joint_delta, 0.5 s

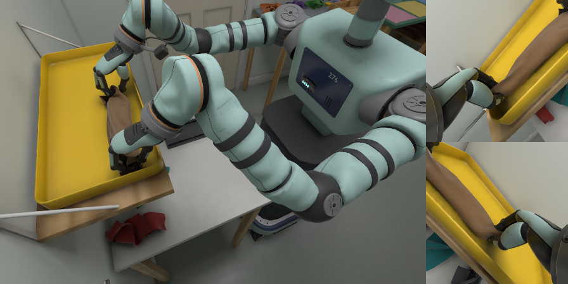R joints 83 31 -23 79 77 -120 73, 652 -124 356, 10 1 -99, 99 7 10, 1, tips 14 34 103, 18 48 105, 3 49 105. L joints 86 28 -26 76 75 -119 76, 653 90 356, 10 -1 -99, -99 7 -10, 0, tips 13 -36 102, 18 -48 104, 3 -48 104. Torso joints 227. Base. Camera 614 335 709, -26 -53 -80, -91 41 3

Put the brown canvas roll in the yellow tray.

R510496499481509491502516t499490502i500506500m500505501 L507497500486510491500517t500511502i500494501m500494501
